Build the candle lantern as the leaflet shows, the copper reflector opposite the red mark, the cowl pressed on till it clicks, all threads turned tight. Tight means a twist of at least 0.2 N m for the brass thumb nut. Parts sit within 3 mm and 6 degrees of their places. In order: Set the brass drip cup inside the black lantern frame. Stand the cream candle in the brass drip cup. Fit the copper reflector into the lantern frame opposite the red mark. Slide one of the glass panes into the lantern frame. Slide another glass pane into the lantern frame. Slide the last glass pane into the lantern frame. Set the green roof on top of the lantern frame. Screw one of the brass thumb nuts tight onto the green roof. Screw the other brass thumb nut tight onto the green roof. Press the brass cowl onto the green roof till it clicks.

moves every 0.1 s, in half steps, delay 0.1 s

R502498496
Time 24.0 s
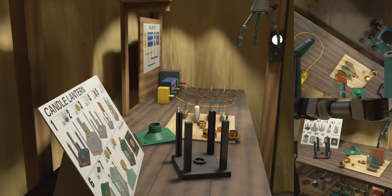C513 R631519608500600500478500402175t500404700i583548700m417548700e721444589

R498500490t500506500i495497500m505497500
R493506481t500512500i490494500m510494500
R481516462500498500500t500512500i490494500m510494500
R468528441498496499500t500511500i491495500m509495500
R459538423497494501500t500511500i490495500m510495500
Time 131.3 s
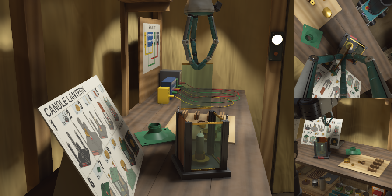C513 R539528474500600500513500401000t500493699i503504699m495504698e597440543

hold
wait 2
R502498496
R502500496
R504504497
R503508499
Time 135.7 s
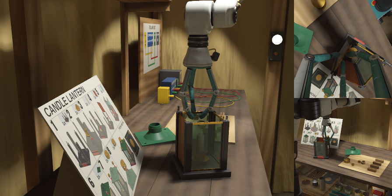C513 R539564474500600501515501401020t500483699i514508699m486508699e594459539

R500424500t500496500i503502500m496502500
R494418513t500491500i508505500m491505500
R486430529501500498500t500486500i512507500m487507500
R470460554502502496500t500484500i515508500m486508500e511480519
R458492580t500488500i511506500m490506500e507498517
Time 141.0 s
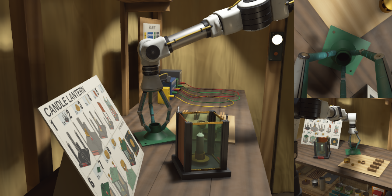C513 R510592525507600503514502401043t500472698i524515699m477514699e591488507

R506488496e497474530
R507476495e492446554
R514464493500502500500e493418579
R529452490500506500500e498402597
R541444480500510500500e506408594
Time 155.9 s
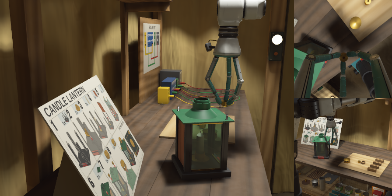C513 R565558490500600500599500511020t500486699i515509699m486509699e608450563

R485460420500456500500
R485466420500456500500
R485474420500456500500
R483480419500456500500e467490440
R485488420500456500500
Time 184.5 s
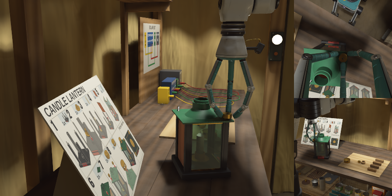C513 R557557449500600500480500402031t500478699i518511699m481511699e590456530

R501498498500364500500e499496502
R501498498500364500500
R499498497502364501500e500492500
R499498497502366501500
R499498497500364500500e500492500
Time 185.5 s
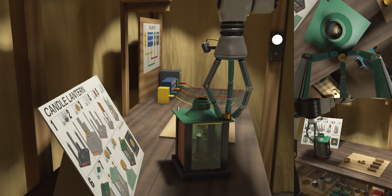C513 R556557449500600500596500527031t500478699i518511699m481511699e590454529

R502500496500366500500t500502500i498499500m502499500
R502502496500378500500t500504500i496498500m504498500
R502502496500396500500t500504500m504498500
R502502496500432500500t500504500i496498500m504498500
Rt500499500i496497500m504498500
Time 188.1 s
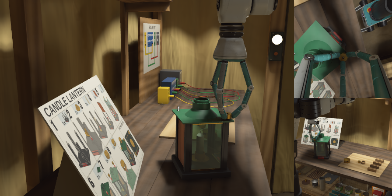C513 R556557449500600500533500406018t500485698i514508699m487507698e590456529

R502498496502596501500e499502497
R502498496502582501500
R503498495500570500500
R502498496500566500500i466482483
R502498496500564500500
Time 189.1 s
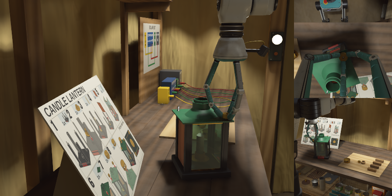C513 R556558449500600500426500433018t500485698i514508699m488508698e590458530

R503498495500564500500
R503498495500564500500t500523491i464484483e501502503
R501498494500564500500i462486483m529482485
R502498492500566500500
R502498492500558500500i461488482m527480485
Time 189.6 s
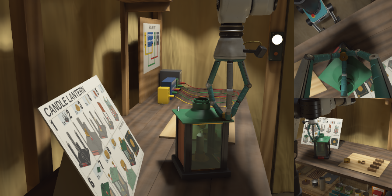C513 R556558450500600500403500475018t500485698i517506699m491510698e590459530

R501498494500544500500
R500500496502532501500t501523492i460489482m527476485
R499498497502524501500t501520493i464493485m524476486
R499498497500522500500t501522492i460493483m527473484
R499498497500522500500
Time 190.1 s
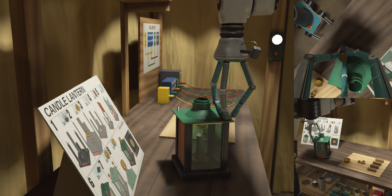C513 R556558449500600500400500504018t500485697i515503698m490512698e590460530

R500498500499530502500t501523491i460496483m525472484
R500498500499544502500t501523491i459498483m525470484e502498505
R500498500500548500500t501523491i459499483m524469484
R500498500500542500500t501523492i458500483m523468484
R500498500500532500500t501523492i458501483m523467484
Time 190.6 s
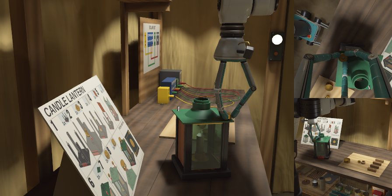C513 R556558449500600500405500531018t500485697i514503698m491513698e591460530

R501498498500498500500t501523492i457502483m522466484
Rt501523492i457503483m522464484
Rt501523491m521464483
Rt501523492i458502483m522463483
Rt501523491
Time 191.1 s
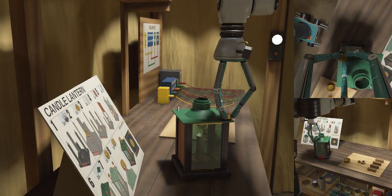C513 R556558449500600500405500532017t500486698i513504698m489512699e591461530

Rt501519493i464501487m520468486
Rt500508498i486498496m510488496
Rt500499500i500501500m500501500
Ri500501500m499500500
Rt500499500i500502500m497500500
Rt500499500i500503500m497500500
Rt500497500i501503500m497501500
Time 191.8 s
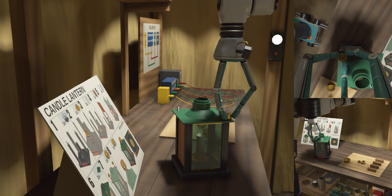C513 R556558449500600500405500532023t500483698i517503699m487513699e591460531

Ri501503499
Ri500502499
Rt500501500
Ri500499500
Ri500499500
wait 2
R504486497
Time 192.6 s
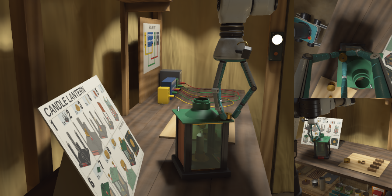C513 R556558449500600500405500532026t500481698i518506698m485515699e591461531

R503472499t500498500i502502500m497501500
R502448501500496500500t500496501i503504501m495500500
R501428507500492500500t500495501i503505501m495499500
R501420521500482500500i502504501m497498500
R504428533500472500500
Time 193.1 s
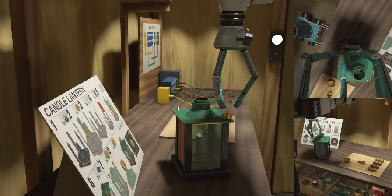C513 R556549450500600500404500529035t500477699i520510699m480514699e591457532

R503452544500462500500t500499500i501502500
R505474551502456501500
R504490553503456499500
R504498553501454498500
R504502553501456498500
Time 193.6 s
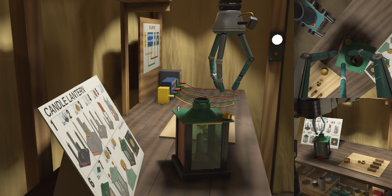C513 R557541460500600500400500500037t500476699i522513699m479513699e595451541

R504506553500454500500
R505510554502456501500
R504514553502454501500
R504518553500456500500
R504520553500454500500
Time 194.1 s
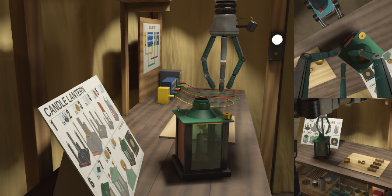C513 R557543473500600500406500466037t500476699i522513699m479513699e600452551

R504524553500456500500e525506536
R504524553502456501500
R504526553502456501500
R504526553500454500500
R505530554501454498500
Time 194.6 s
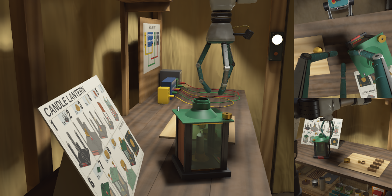C513 R557548485500600500422500437037t500476699i522513699m479513699e605454559

R504530553500454500500
R502530552502456501500
R504530553502456501500
R504532553502456501500
R504532553500454500500
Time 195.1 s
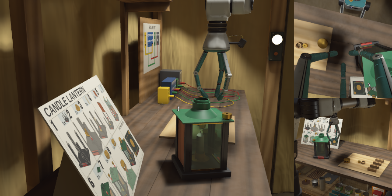C513 R558556497500600500448500414037t500476699i522513699m479513699e611457566

R504532553500454500500
R504534553500454500500
R505534554500456500500e525510523
R504534553500456500500e525506523
R503532555502456501500
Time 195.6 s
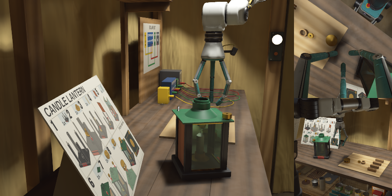C513 R558563509500600500481500402037t500476699i522513699m479513699e617460572

R504532553502454501500
R504532553502454501500
R504534553500456500500
R504534553500456500500
R505534554500456500500
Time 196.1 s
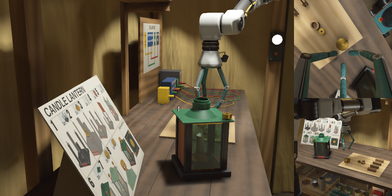C513 R558571521500600500515500401037t500476699i522513699m479513699e622462576

R504534553500454500500
R504532553502454501500e520506514
R504532553502454501500e520502514
R504532553501456503500
R503534555500456500500
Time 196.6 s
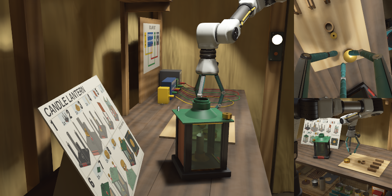C513 R559579534500600500548500412037t500476699i522513699m479513699e626464580

R505534555500456500500
R503532555500454500500
R503532550502456501500
R503528544502462501500
R504520533502472501500
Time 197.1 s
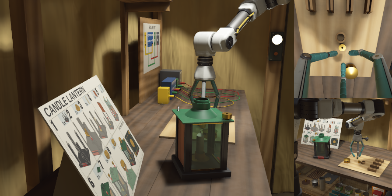C513 R559587546500600500574500433037t500476699i522513699m479513699e629467582

R502510519500482500500
hold
hold
hold
hold
R504504497
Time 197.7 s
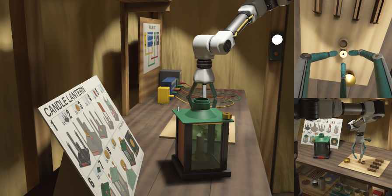C513 R559589549500600500581500441037t500476699i522513699m479513699e630468582

R504512497
R504524497
R504532497499502502500t500501500i498499500m501498500e493516492
R503530499t500504500i496498500m503497500
R501522498
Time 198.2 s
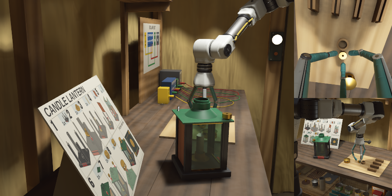C513 R560594549500600500580500440035t500476699i521512699m479512699e629470581

R502512496t500504500i497498500m504498500
R502504496502500501500t500504500i497498500m504498500
Ri497498500
Rt500504500i497498500m504498500
Rt500499500i496498500m504498500
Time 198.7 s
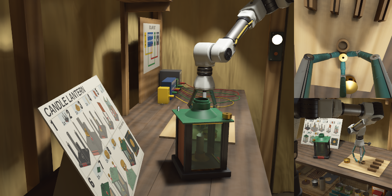C513 R560596549500600500580500440023t500482699i516509699m485509699e629471581

Rt500501500i499499500m501499500
Rt500506498i493496497m507496497
Rt500511496i486492494m514492494
Rt500513495i483490493m517491493
R501494498t500512496
R501484498
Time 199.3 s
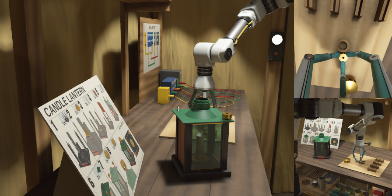C513 R560596549500600500580500440019t500485698i514509699m486507699e629471581

R502470496
R499452493500498500500
R496436485500494500500
R488428465500486500500
R478428443500476500500e477466489
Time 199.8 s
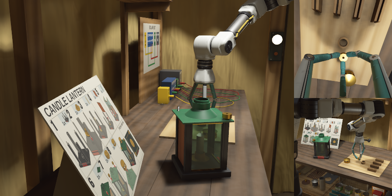C513 R559588548499600500581501442019t500485698i514509699m486507699e630468582

R468434418501466498500
R459438401501460498500i483490493m517493494
R454440392500456500500
R455440390500454500500e436474448
R455440390500454500500
